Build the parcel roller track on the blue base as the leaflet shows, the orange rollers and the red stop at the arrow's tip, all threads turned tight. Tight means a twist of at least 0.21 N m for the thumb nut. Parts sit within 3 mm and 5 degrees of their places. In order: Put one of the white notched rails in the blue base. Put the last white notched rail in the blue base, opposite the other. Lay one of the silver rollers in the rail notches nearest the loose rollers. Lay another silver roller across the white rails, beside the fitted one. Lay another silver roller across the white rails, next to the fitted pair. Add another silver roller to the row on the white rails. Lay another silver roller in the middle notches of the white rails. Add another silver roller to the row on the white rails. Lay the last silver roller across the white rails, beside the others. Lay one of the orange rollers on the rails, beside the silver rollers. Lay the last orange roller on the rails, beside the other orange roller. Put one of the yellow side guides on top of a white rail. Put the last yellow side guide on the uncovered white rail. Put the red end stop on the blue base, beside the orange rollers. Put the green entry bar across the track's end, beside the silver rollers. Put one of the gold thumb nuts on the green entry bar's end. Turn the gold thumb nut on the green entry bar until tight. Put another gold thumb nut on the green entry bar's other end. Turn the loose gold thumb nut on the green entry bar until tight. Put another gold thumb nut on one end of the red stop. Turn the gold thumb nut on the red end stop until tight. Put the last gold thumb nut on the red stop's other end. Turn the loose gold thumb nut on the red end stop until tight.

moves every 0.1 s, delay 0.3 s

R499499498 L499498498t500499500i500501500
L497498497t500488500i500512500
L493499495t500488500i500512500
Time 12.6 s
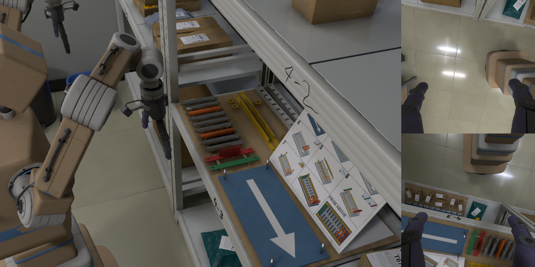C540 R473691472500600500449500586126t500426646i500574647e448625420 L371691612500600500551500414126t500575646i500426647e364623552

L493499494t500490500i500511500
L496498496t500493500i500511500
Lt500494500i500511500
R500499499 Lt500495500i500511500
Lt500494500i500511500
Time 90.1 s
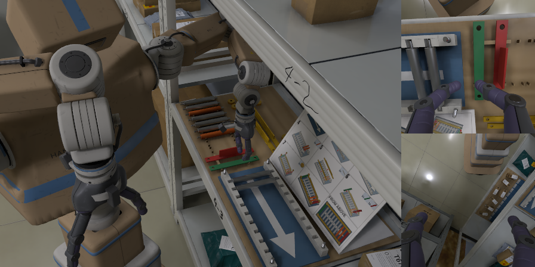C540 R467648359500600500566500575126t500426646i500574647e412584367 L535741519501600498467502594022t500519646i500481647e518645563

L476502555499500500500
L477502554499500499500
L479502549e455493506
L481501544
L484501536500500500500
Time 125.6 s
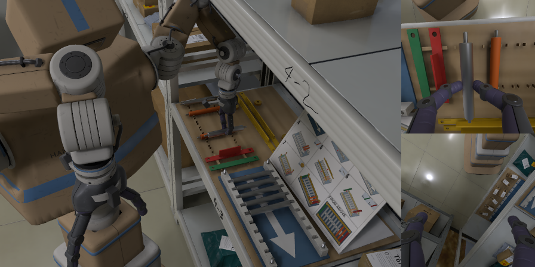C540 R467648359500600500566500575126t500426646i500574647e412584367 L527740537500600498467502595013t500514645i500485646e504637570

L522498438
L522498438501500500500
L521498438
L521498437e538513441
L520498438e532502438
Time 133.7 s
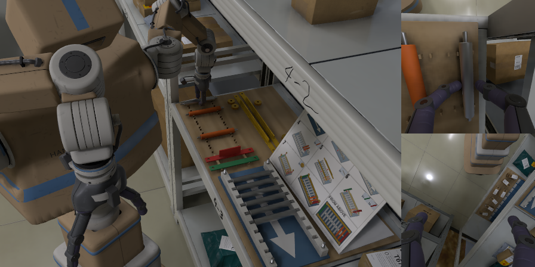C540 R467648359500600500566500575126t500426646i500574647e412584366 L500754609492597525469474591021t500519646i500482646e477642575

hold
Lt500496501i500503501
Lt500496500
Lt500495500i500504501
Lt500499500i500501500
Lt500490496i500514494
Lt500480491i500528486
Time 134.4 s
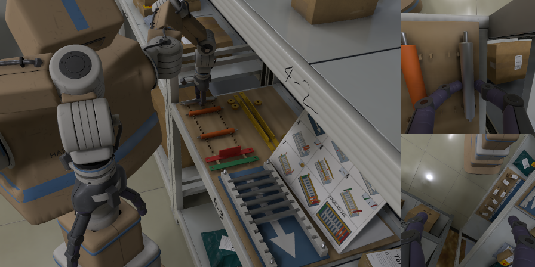C540 R467648359500600500566500575126t500426646i500574647e412584367 L500754609492597525469474591017t500517646i500483647e477642575

Lt500474485i500537478
Lt500475486i500536479
hold
Lt500476487
L499495499
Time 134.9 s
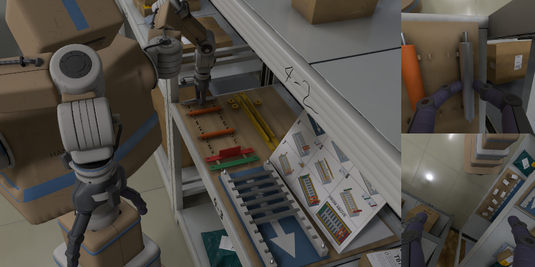C540 R467648359500600500566500575126t500426646i500574647e412584367 L500754609492597525469474591013t500514645i500485646e477642575

L500488497
L502481490
L505476480
L511478466499500500500
L517485452497500499500
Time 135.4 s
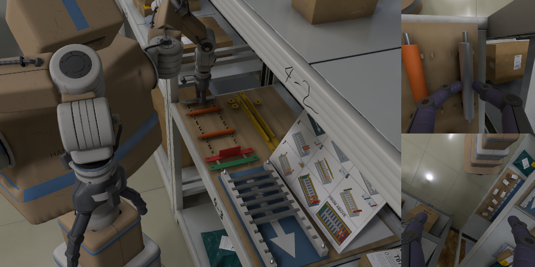C540 R467648359500600500566500575126t500426646i500574647e412584366 L501751608492597525468474591013t500514645i500485646e476639575

L521491443497500499500
L522493438497500499500e520502499
L522494438496500499500e524506499
L522494438496500499500e531508498
L522493439497500500500e539507496
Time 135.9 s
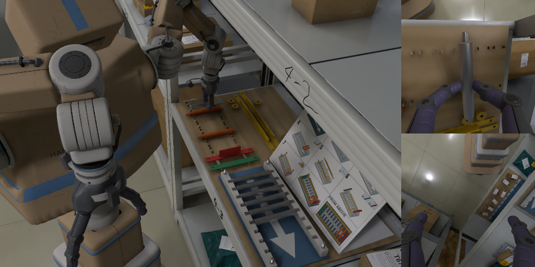C540 R467648359500600500566500575126t500426646i500574647e412584367 L510743583493597522468477592013t500514645i500485646e481633574

L522493438497500500500e545511492
L521494438496500499500
L522494437
L522495439497500499500
L522496437497500499500
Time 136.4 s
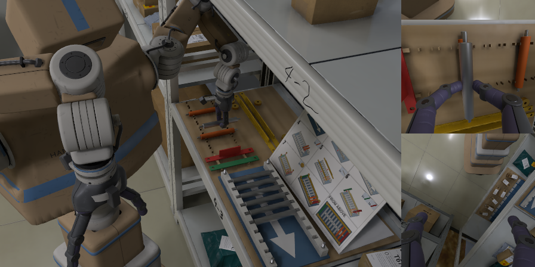C540 R467648359500600500566500575126t500426646i500574647e412584367 L523741550495598517468483593013t500514645i500485646e501638571

L521496438496499499500
L520497438
L522498437497500499500
L522498438496500499500
L521498437496500499500e533506451
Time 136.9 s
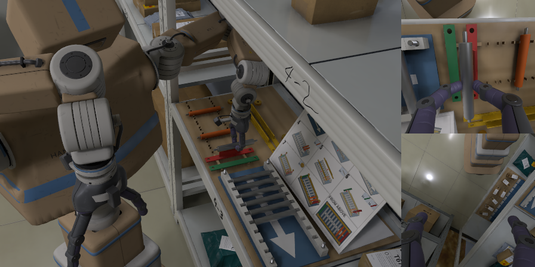C540 R467648359500600500566500575126t500426646i500574647e412584367 L535739517496599512468488594013t500514645i500485646e529647554

L521498438497500499500e530498446
L522497437497500498500e527488440
L521498439497500498500e520485442
L522497440497500498500e514489443
L521497442497500498500
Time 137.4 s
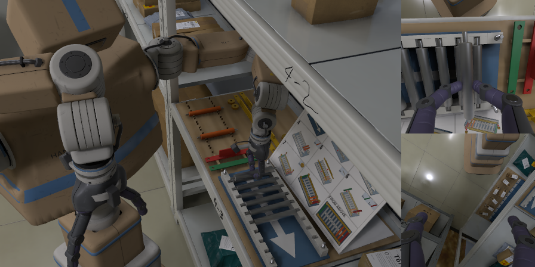C540 R467648359500600500566500575126t500426646i500574647e412584367 L548740484497600507467493594013t500514645i500485646e547649527

L519499446496501498500
L516502452
L511507464497500499500
L508511475
L504512485
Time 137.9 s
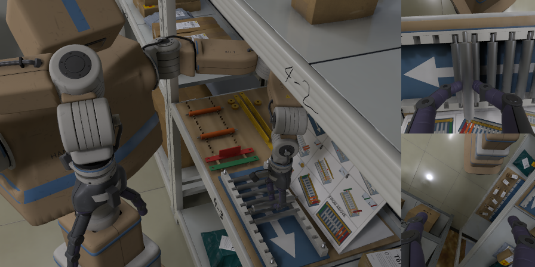C540 R467648359500600500566500575126t500426646i500574647e412584367 L560740455499600502468498595013t500514645i500485646e551647500

L501510493
L499507498
hold
hold
hold
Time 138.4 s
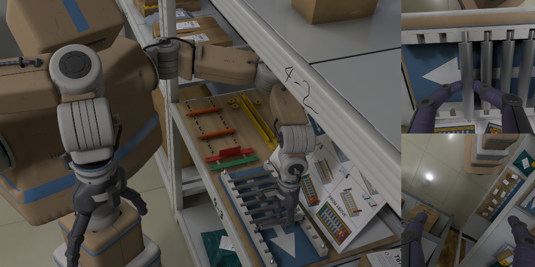C540 R467648359500600500566500575126t500426646i500574647e412584367 L562746447500600500468500595013t500514645i500485646e550651492

Lt500478489i500533481
L499499501t500480490i500531483
L499500501t500481491i500530484
L498501501t500482492i500529486
L498502500i500528486
L498502500t500482492i500527486
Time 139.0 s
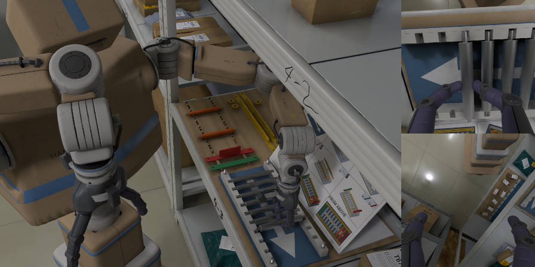C540 R467648359500600500566500575126t500426646i500574647e412584367 L563747447500600500468500595013t500514645i500485646e550651492

L498502501
L498502501t500483492i500527487
L499502500
L499502500i500526487
L499502500
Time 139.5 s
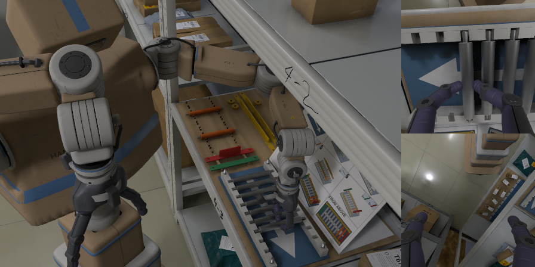C540 R467648359500600500566500575126t500426646i500574647e412584367 L562749447500600500468500595013t500514646i500485646e550652492

hold
hold
hold
hold
Lt500491497i500514495
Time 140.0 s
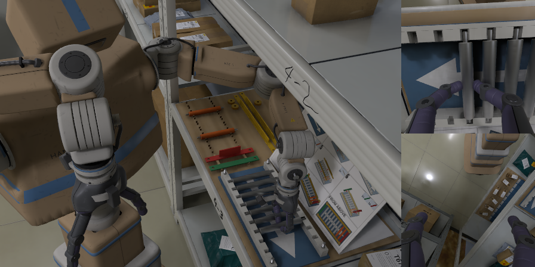C540 R467648359500600500566500575126t500426646i500574647e412584367 L562750447500600500468500595013t500514646i500485646e550653492

Lt500501500i500501500
Lt500502500i500498500
Lt500502500i500498500
hold
Lt500501500
L498494501
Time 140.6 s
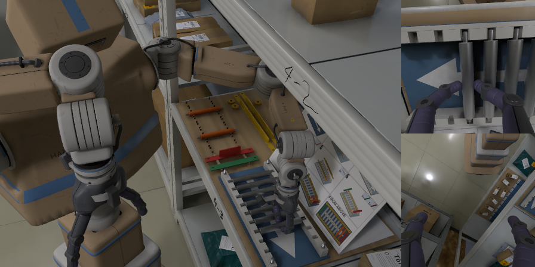C540 R467648359500600500566500575126t500426646i500574647e412584367 L562750447500600500468500595017t500516646i500483646e550653492

L498485502
L495478509t500502500
L491475521t500502500
L485480535e503488535
L480489549i500499500e500490546
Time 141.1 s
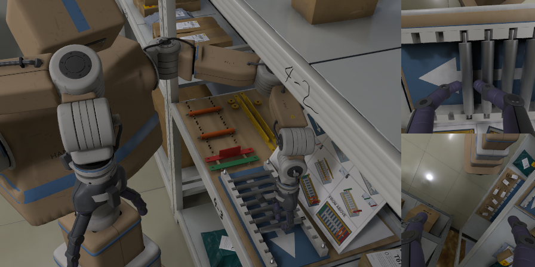C540 R467648359500600500566500575126t500426646i500574647e412584367 L562745449500600500468500595019t500517646i500482646e551650495

L477496558t500501500
L475499561
L474500562
L475500560
L476500560
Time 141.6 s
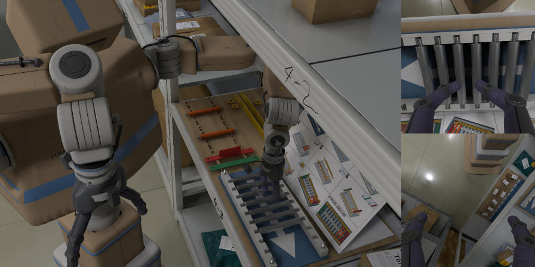C540 R467648359500600500566500575126t500426646i500574647e412584367 L552740474501600500468501595022t500519646i500481646e548647521

L475501560
L475502561
L475502560
L475501560501499500500e442501547
L475501561e435499544
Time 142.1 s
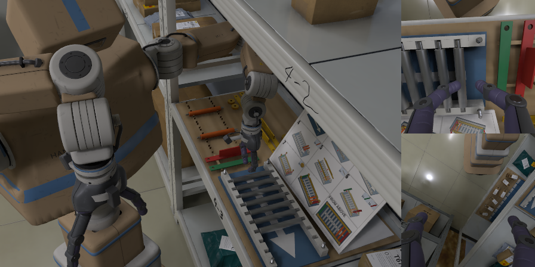C540 R467648359500600500566500575126t500426646i500574647e412584366 L539741506501600500468501595022t500520646i500481646e531648553

L476502559e433498534
L477502557e438494525
L478502553e444495517
L481501546e455494509
L484500538e464496505
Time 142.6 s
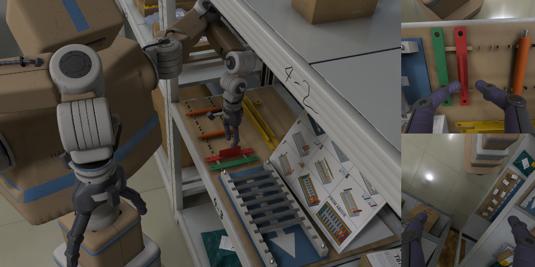C540 R467648359500600500566500575126t500426646i500574647e412584367 L526743537501600500467500594022t500520646i500481646e497646573

L487500530
L491500521
L494499514
L496499507
hold
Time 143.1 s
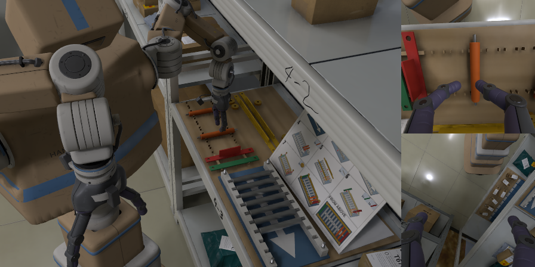C540 R467648359500600500566500575126t500426646i500574647e412584366 L519744556500600500467500594022t500520646i500481646e479644575

hold
L499498500
hold
L499500500
L499504500
L499510499500501501500
L499516499
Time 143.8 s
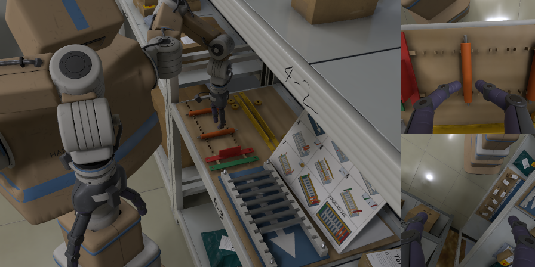C540 R467648359500600500566500575126t500426646i500574647e412584366 L518744558500600500467500594022t500520646i500481646e477644575

L500518500
L499516500
L498510500
L499505500
L499502500
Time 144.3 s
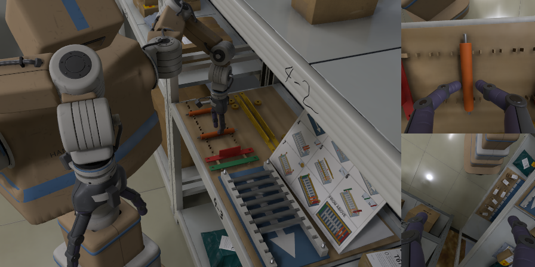C540 R467648359500600500566500575126t500426646i500574647e412584366 L518752557499600500468499595022t500520646i500481646e481648575

L499500499
hold
hold
hold
Lt500496500i500504500
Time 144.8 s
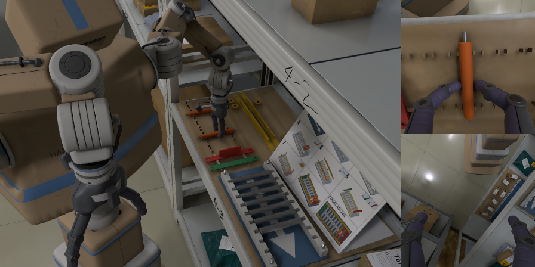C540 R467648359500600500566500575126t500426646i500574647e412584366 L518754557499600500468499595022t500520646i500481646e481649575

hold
Lt500496500i500504500
Lt500499500i500501500
Lt500491496i500515494
Lt500481491i500528485
Lt500475487i500536479
hold
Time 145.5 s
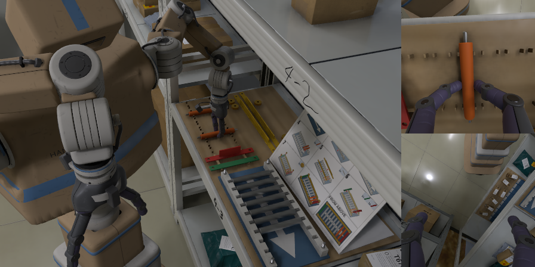C540 R467648359500600500566500575126t500426646i500574647e412584366 L518754557499600500468499595017t500516646i500483647e481649575

hold
hold
L499494500
L499487500e496495501
L501480495e497493502
L504475485
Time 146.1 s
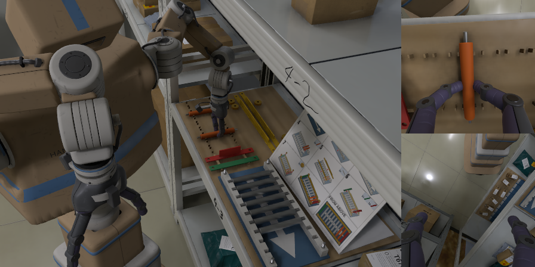C540 R467648359500600500566500575126t500426646i500574647e412584366 L518754557499600500468499595013t500515645i500485645e481649575

L510475470
L516480455
L520486444
L522489440
L522491441
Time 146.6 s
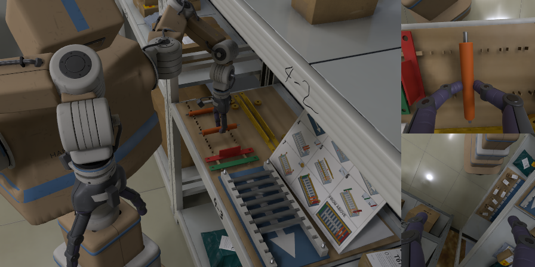C540 R466648359500600500566500575126t500426646i500574647e412584367 L522744549500600501468499595013t500515645i500485645e488645574

L521493440
L521495438
L522497437
L522498438
L522498438499500499500
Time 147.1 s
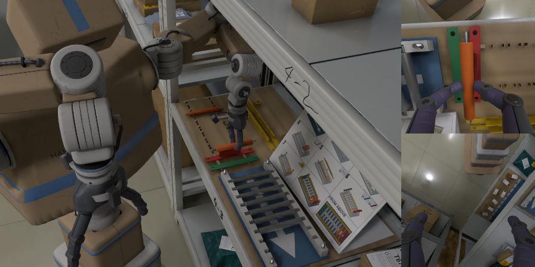C540 R467648359500600500566500575126t500426646i500574647e412584367 L534740517499600501468499595013t500515645i500485645e524647559

L522498439e535500443
L521498440e528498442
L522497439e522498440
L522497439e516500439
L521498441e510500441
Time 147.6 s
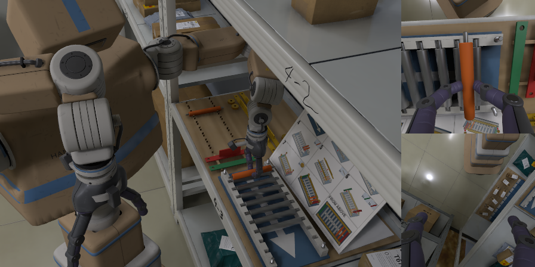C540 R467648359500600500566500575126t500426646i500574647e412584367 L547740485500600501467499595013t500515645i500485645e546648529

L521498441e504500442
L519499447e500499444
L515502455e496500450
L512506465499500499500e495504458
L509510475
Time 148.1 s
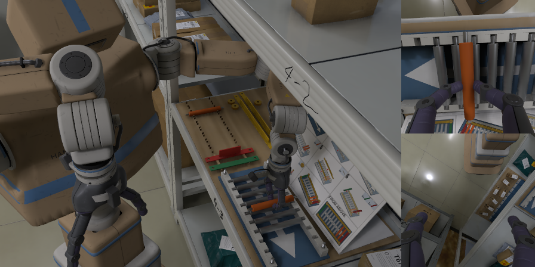C540 R467648359500600500566500575126t500426646i500574647e412584366 L559740453499600501467499595013t500515645i500485645e551648498

L506512485
L502510494
L500506499
L499502501
hold
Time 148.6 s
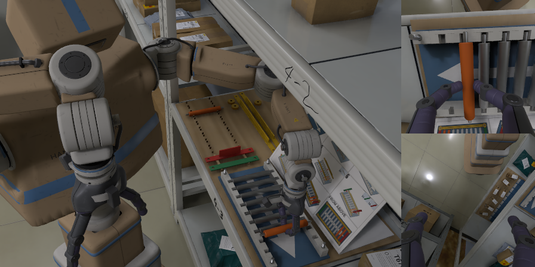C540 R467648359500600500566500575126t500426646i500574647e412584367 L565745439499600500467500595013t500515645i500485645e548651483

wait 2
Lt500478489i500532483
Lt500480490i500530485
L498500500t500481491i500528486
L498501500i500527486
L499502501t500482492i500526487
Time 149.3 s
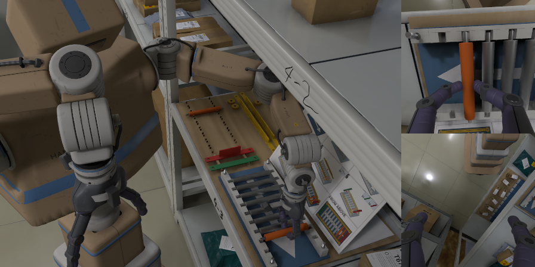C540 R467648359500600500566500575126t500426646i500574647e412584367 L565747439500600500467500595013t500515645i500485645e548651483

L499502501
L498502501t500483492i500525488
L498502500
L498503500
L499503500
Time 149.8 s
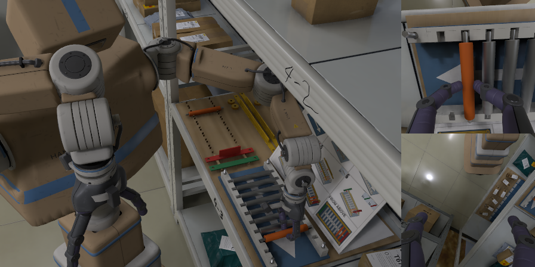C540 R467648359500600500566500575126t500426646i500574647e412584367 L565748439500600500467500595013t500515645i500485646e548653483

L499501500
hold
hold
L498499501t500491497i500513495
Lt500500499i500501500
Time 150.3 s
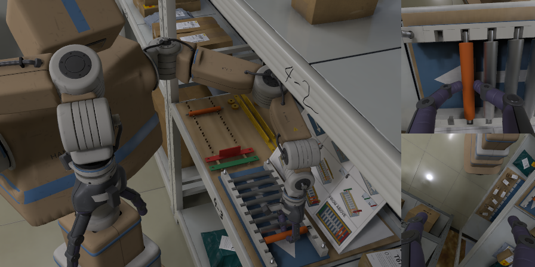C540 R467648359500600500566500575126t500426646i500574647e412584367 L565750439500600500467500595013t500515645i500485646e548654483

Lt500502500i500498500
hold
L498494501
L498485502
L496477509t500501500
L491474521t500501500i500499500
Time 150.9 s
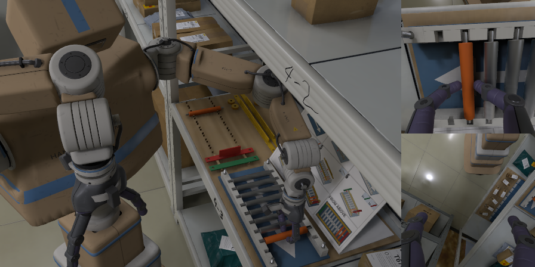C540 R467648359500600500566500575126t500426646i500574647e412584367 L565750439500600500468500595018t500517645i500482646e548653483

L485480537t500502501
L480489552i500499501
L477496561e502496556
L476499564t500501500
L475499563
